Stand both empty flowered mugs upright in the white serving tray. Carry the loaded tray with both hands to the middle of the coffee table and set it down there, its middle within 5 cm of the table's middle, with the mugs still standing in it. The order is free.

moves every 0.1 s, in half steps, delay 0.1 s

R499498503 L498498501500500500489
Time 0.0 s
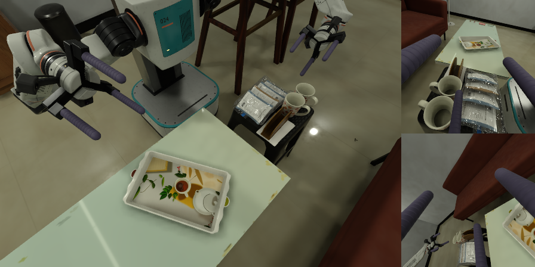C559 R462568302581512442441512420116e345625370 L597616390437521425424464554116e593557513

L502496499497498499500
L506494495495492498500
L512490489489486497500
L517486485484478495500
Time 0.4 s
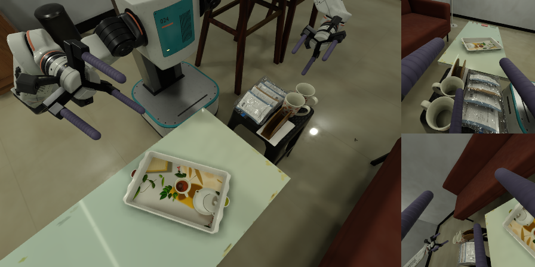C559 R463568303581512442441512420116e345625370 L598615389442518421421467551105e593558515

L522482482481474494500
L524480481479472495500
L526480480479470495500
L526482480479470495500
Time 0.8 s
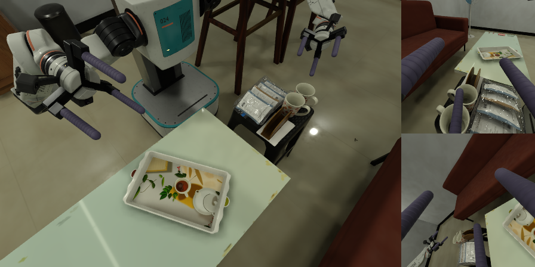C559 R462568303581512442441512420116e345625370 L603611384458509410411476539105e593562521

L528482481480468492500
L532484483482468491500
L533486485484468490500
L534490487486470491500
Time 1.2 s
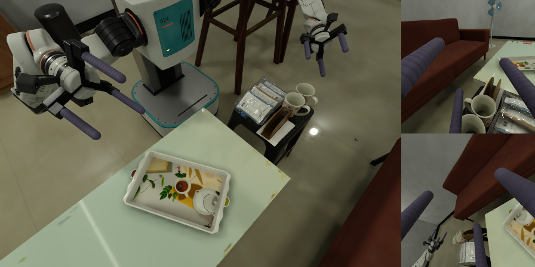C559 R462568303581512442441512420116e345625370 L609608380480497402403486520105e594572529

L534490491488472490500
L535492493490472489500
L535494493493474490500
L536500495498476488500e503504494
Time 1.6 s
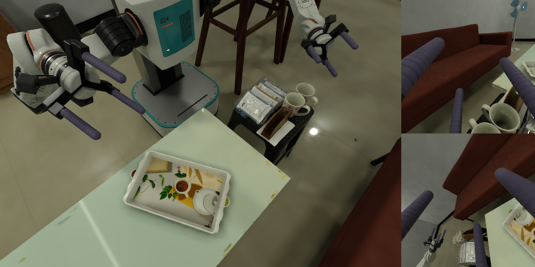C559 R463568303581512442441512420116e345625370 L618606377502489401400495498105e595584532

L542504498504474482500e502488490
L547508500510476481500
L547516503518480479500
L542524507526488480500
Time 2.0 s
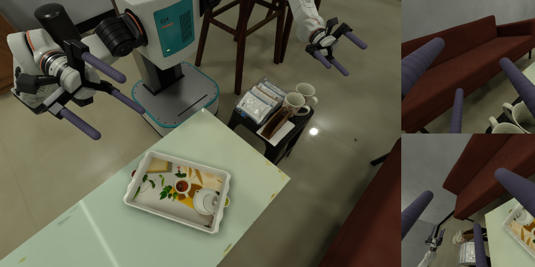C559 R463568303581512442441512420116e345625370 L628609377518496402402511481105e595581530

L532526510530496484500
L523526510531500486500
L514520511527502491500e495474496
L507518510521504493500e495466491
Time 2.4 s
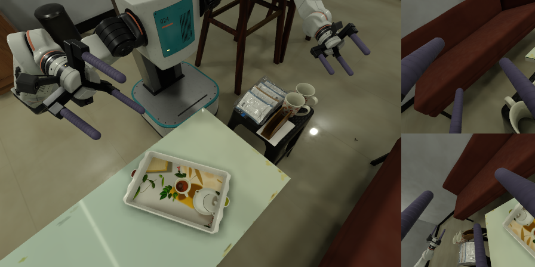C559 R463568303581512442441512420116e345625370 L633614378520513403404524484105e595578530

L506516508520504494500e493450479
L506518508521506496500e485418463
L503516510522506495500
L502516512522506495500
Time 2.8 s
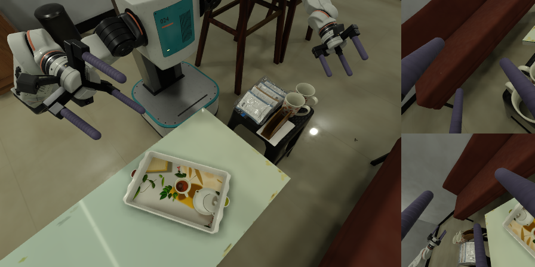C559 R463568303581512442441512420116e345625370 L635619380516529406405531493105e591561524

R498498501 L500520513523508497500e472410438
L498524514527512495500e469418432
L495526516529514494500e468428429
L492528520531516495500e464434422
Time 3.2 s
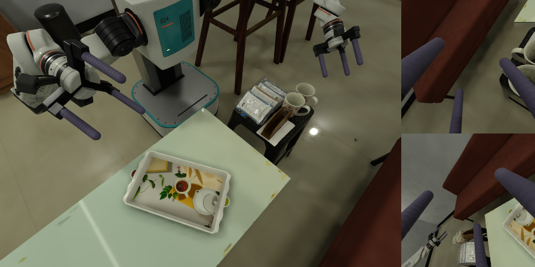C559 R463568302581512442441512420116e345625370 L635624383511544411406534505105e586547514

L487528523531520495500
L481526524531522495500
L477526525527524495500
L471522526521528493500
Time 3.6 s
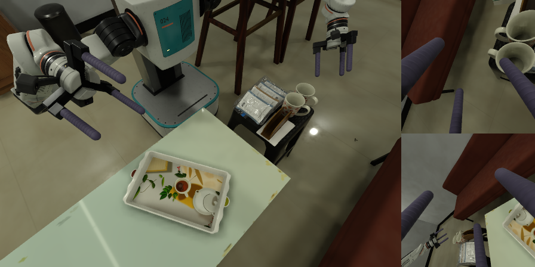C559 R462568302581512442441512420116e345625370 L631631389498565424411534531105e577533496

L466518529517532493500
L461512529509534495500
L458506528501534497500
L460502527496534500500
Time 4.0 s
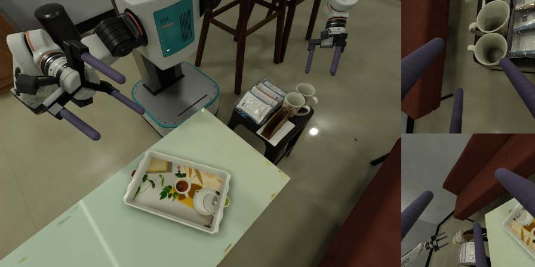C559 R462568302581512442441512420116e345625370 L623634395483570431424535554105e576532495

L465498523494530501500
L474496516496520500500
L485496510498512501500
L494498505498506501500
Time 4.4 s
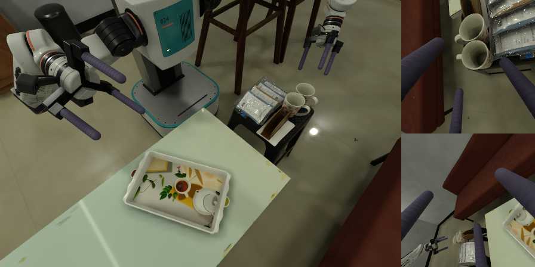C559 R462568302581512442441512420116e345625370 L617634398472568432433537564105e578534498

hold
L498498501
hold
hold
hold
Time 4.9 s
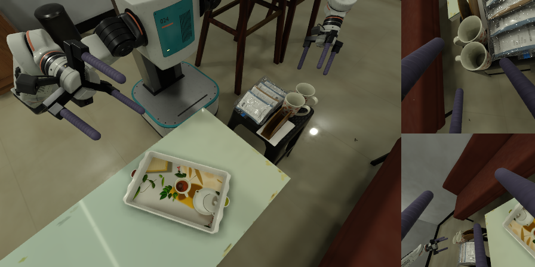C559 R462568302581512442441512420116e345625370 L617634399471568432434537565105e578534499

hold
L498496501
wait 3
L495512491
L491526478
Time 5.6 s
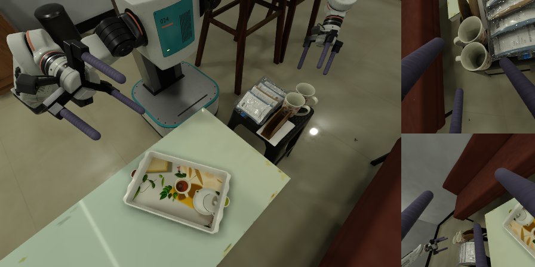C559 R462568302581512442441512420116e345625370 L617634399471568432434537565105e578534499

L482540462
L478550453
L478550453
L482542457
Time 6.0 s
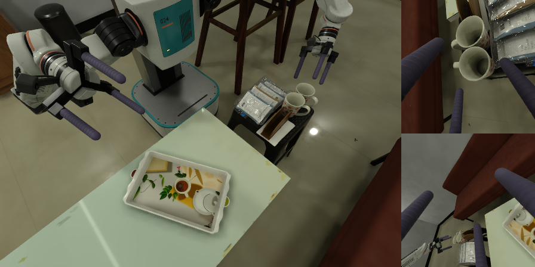C559 R462568302581512442441512420116e345625370 L613642391471568433434537565105e582538493

L484532465
L489524474
L494512488
hold
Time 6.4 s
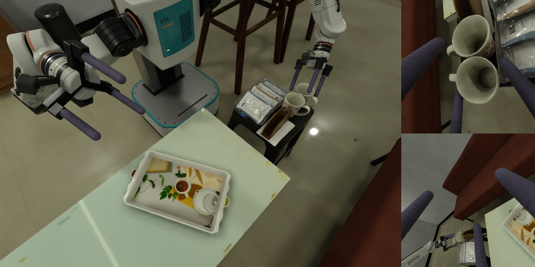C559 R462568302581512442441512420116e345625370 L610651382471568433434537565105e585543486

L501498502
L501498502500500500476
R501498502
hold
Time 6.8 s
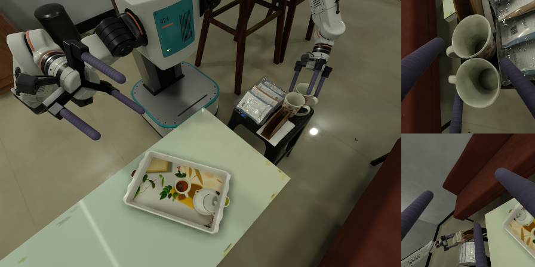C559 R462568302581512442441512420116e345625370 L609651382471568432434537565105e585543486

hold
hold
hold
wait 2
L500484500
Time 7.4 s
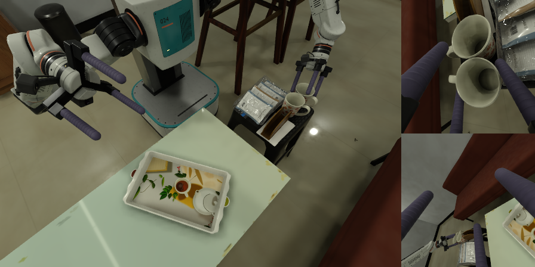C559 R463568302581512442441512420116e345625370 L609651382471568433434537565090e585543486

L500470500
L499452503
L499438503
L498430501
